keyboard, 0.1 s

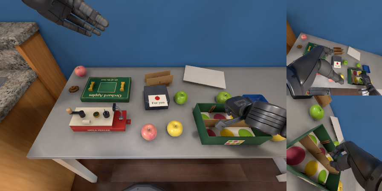R 375 471 304, 43 90 8, -9 -5 99, 13, tips 15 33 124, 24 60 125, 6 60 125, -10 42 58, -22 40 52. L -97 121 337, 81 59 3, 28 -35 -89, 96, tips 15 12 123, 21 -106 124, 4 -106 125, -13 -107 122, -28 -104 102. Base. Head 0 46. Camera 571, 0 75 66, 100 0 0

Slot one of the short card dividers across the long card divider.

R> z7 ring 0 0 4
